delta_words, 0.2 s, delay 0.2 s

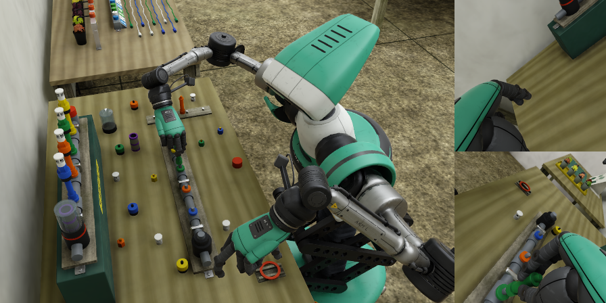R -152 872 987, 2 100 -6, 43 -6 -90, 4, tips 15 35 124, 24 51 125, 5 56 125, -10 43 56, -22 42 51. L 39 728 494, 0 100 0, 96 0 27, 96, tips 15 12 123, 24 -105 124, 6 -106 125, -10 -40 66, -21 -39 59. Base. Camera 1001, 0 67 75, 100 1 0

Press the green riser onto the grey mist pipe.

R right 3 down 10 close 4t503518494i497491496m500491496r500500500l501500500 L right 0t500500500i499500500m500500500r500500500l500500500 B500500500
